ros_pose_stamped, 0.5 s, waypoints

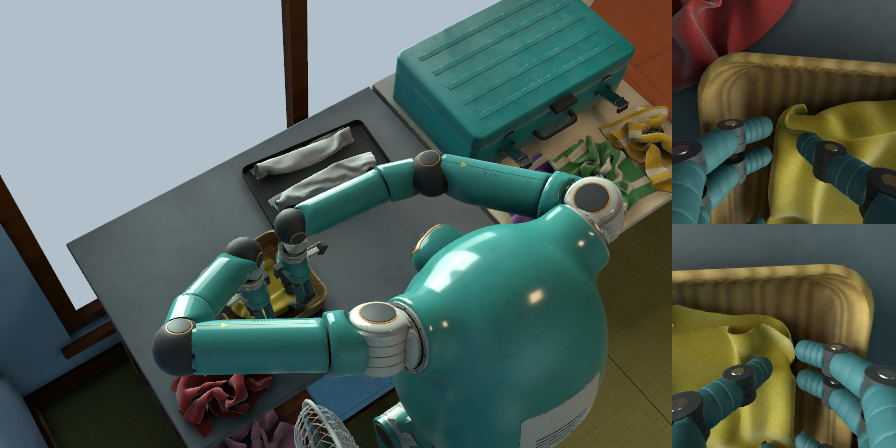R 337 230 824, -12 8 -99, -99 -9 11, 16, tips 0 -17 145, 12 16 147, -12 16 147. L 332 324 824, -11 0 -99, 99 9 -11, 17, tips 0 18 145, 12 -16 146, -12 -16 146. Base. Camera -393 620 2466, 43 -29 -85, -53 -85 2
right_pose: {position: {x: 0.3374, y: 0.2301, z: 0.8237}, orientation: {x: 0.734, y: -0.676, z: -0.070, w: 0.013}}
right_gripper: {position: 0.0159}
right_thumb: {thumb_x: 0.0000, thumb_y: -0.0169, thumb_z: 0.1455}
right_index: {index_x: 0.0115, index_y: 0.0160, index_z: 0.1468}
right_middle: {middle_x: -0.0115, middle_y: 0.0163, middle_z: 0.1465}
left_pose: {position: {x: 0.3316, y: 0.3241, z: 0.8237}, orientation: {x: -0.673, y: -0.738, z: 0.037, w: 0.038}}
left_gripper: {position: 0.0166}
left_thumb: {thumb_x: 0.0000, thumb_y: 0.0175, thumb_z: 0.1453}
left_index: {index_x: 0.0115, index_y: -0.0161, index_z: 0.1465}
left_middle: {middle_x: -0.0115, middle_y: -0.0162, middle_z: 0.1465}
base: {forward: 0.0000, left: 0.0000, turn_left: 0.000}

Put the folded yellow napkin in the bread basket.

right_pose: {position: {x: 0.3308, y: 0.2296, z: 0.8754}, orientation: {x: 0.733, y: -0.675, z: -0.077, w: 0.020}}
right_gripper: {position: 0.0157}
right_thumb: {thumb_x: 0.0000, thumb_y: -0.0175, thumb_z: 0.1459}
right_index: {index_x: 0.0115, index_y: 0.0158, index_z: 0.1468}
right_middle: {middle_x: -0.0115, middle_y: 0.0165, middle_z: 0.1465}
left_pose: {position: {x: 0.3251, y: 0.3231, z: 0.8761}, orientation: {x: -0.675, y: -0.736, z: 0.042, w: 0.044}}
left_gripper: {position: 0.0163}
left_thumb: {thumb_x: 0.0000, thumb_y: 0.0180, thumb_z: 0.1457}
left_index: {index_x: 0.0115, index_y: -0.0163, index_z: 0.1465}
left_middle: {middle_x: -0.0115, middle_y: -0.0165, middle_z: 0.1464}
base: {forward: -0.0001, left: 0.0000, turn_left: 0.000}
